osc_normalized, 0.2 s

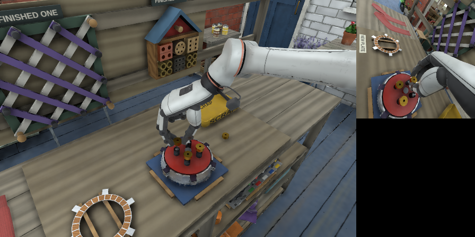R 600 75 147, -1 0 -100, 69 72 0, 16, tips 22 49 176, 34 88 178, 9 83 177, -14 61 79, -31 60 72. Base. Camera 238 390 614, 59 -51 -63, -63 -77 3

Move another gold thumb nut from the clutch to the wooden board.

[-0.006, -0.097, 0.062, -0.002, -0.001, -0.063, 0.99, 0.000, 0.000, 0.000, 0.000, 0.000, 0.000, 0.000, 0.000, 0.000, 0.000, 0.000, 0.000, 0.000, 0.000, 0.000, 0.000, 0.000, 0.000]
